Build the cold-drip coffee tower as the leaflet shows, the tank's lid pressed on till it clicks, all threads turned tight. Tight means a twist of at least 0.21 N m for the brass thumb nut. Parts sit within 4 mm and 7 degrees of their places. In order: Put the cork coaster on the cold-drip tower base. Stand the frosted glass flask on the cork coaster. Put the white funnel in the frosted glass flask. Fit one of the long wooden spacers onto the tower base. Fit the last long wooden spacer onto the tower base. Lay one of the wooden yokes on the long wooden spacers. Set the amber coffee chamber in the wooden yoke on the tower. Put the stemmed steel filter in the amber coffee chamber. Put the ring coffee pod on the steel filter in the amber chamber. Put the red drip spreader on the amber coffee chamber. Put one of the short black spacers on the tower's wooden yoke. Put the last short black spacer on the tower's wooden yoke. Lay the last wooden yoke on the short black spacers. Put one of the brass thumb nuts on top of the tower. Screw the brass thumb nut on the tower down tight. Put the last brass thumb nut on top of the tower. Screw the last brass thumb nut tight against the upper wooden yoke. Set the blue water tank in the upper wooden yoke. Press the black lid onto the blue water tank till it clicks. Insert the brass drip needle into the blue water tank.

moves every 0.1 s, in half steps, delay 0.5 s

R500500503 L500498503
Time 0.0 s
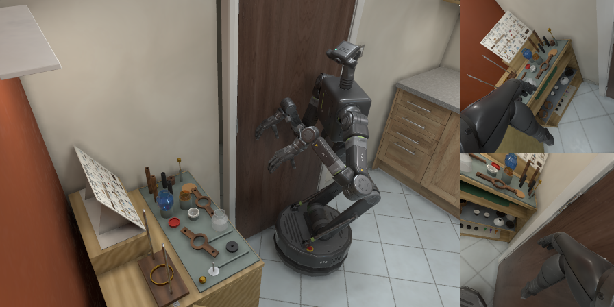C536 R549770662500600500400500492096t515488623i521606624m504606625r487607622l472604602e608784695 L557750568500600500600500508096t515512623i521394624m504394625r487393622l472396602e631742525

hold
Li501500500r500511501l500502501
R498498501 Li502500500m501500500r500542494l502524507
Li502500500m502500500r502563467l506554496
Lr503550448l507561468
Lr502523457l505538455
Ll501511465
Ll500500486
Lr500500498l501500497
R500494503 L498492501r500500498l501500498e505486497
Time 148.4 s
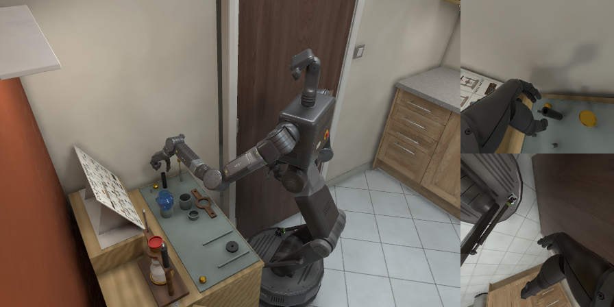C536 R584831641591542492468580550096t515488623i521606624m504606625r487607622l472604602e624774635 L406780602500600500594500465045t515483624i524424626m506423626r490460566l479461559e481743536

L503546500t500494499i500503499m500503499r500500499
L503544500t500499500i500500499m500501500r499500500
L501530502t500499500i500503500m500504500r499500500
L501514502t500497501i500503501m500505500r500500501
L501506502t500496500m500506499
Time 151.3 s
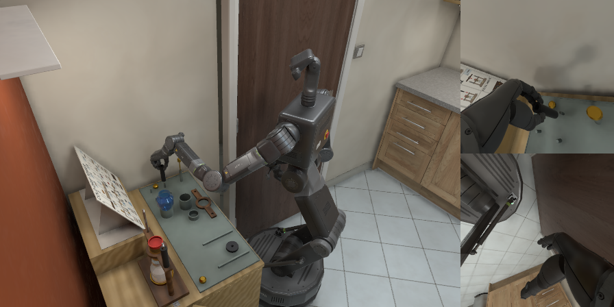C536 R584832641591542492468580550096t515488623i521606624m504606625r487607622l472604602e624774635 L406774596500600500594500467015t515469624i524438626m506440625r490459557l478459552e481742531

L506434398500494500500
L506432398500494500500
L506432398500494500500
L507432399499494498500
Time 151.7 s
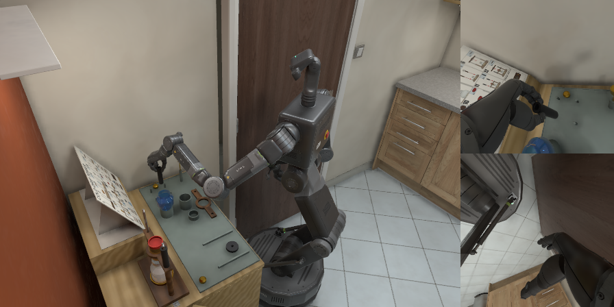C536 R584831641591542492468580550096t515488623i521606624m504606625r487607622l472604602e624774635 L407762578500600500596500471015t515469624i524438625m506440625r490457556l478458551e482737516

L507434399499494498500
L507434399499492498500
L506432398500492500500
L506432398500494500500
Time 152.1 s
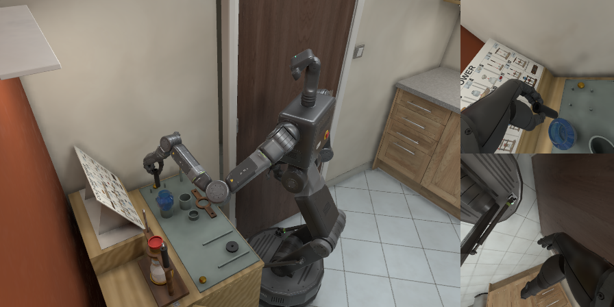C536 R584831641591542492468580550096t515488623i521606624m504606625r487607622l472604602e624774635 L408750557499600500597501475015t515469624i524438626m506440625r490457556l478458551e485730501

L506432398500494500500
L505434400499494498500
L505434400499494498500
L504434399500494500500
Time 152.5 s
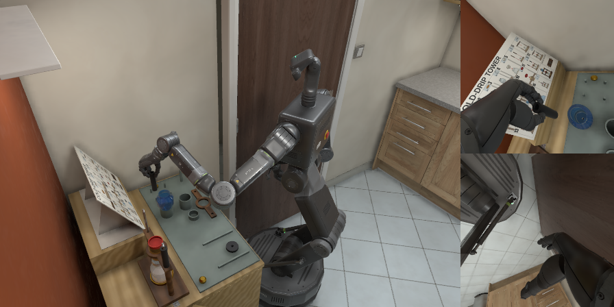C536 R585831641591542492467580550096t515488623i521606624m504606625r487607622l472604602e625774635 L409737537500600500598500479015t515469624i524438626m506440625r490457556l478458551e490721489

L504434399500494500500
L505436400500492500500
L505442408497494500500
L506454415497494500500
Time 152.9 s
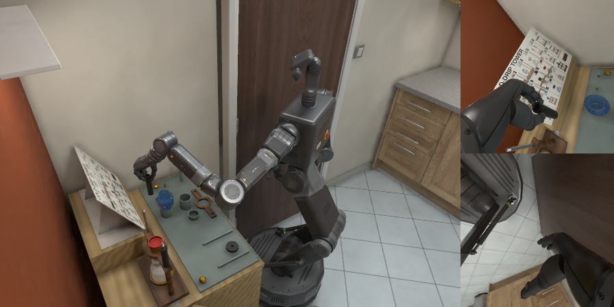C536 R585831641591542492467580550096t515488623i521606624m504606625r487607622l472604602e625774635 L411724517500600500599500483015t515469624i524438626m506440625r490457556l478458551e496711479

L504476436
L501498457499496498500
L499506481
L499506496t502484495m500506497
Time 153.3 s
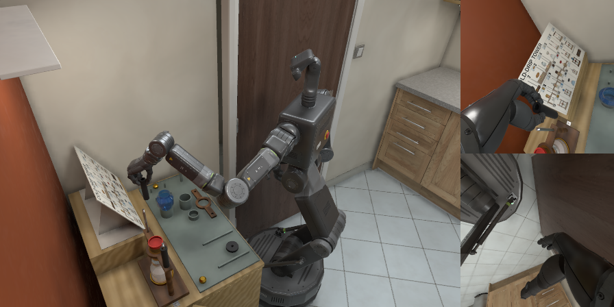C536 R585831641591542492467580550096t515488623i521606624m504606625r487607622l472604602e625774635 L412712497500600501599500487015t515469624i524438626m506440625r490457556l478458551e498706476

L500502503498500501500
hold
hold
hold
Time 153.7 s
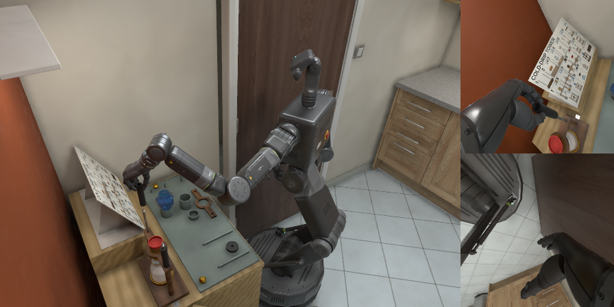C536 R585831641591542492467580550096t515488623i521606624m504606625r487607622l472604602e625774635 L413706483500600501600500490015t515469624i524438626m506440625r490457556l478458551e499703475

hold
L499498506
L497498507
hold
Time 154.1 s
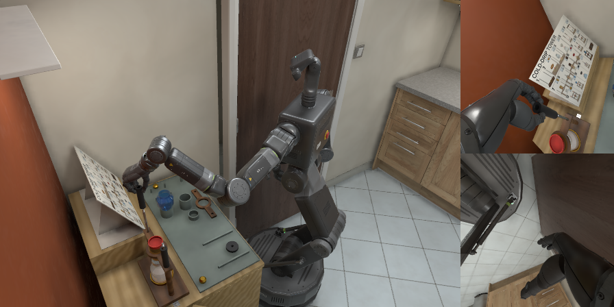C536 R585831641591542492467580550096t515488623i521606624m504606625r487607622l472604602e625774635 L413707481500600500600500491015t515469624i524438626m506440625r490457556l478458551e498705476

L499498506
hold
hold
L500502503503500500500
L500508500
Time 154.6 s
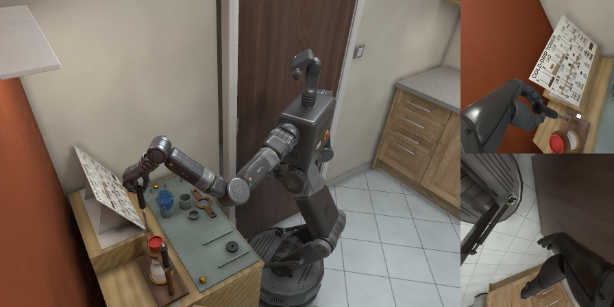C536 R585831641591542492467580550096t515488623i521606624m504606625r487607622l472604602e625774635 L413707482500600500600500491015t515469624i524438626m506440625r490457556l478458551e498704476

L500516500503500500500
L498520501503500500500
L500520503
L500514503
L500508503
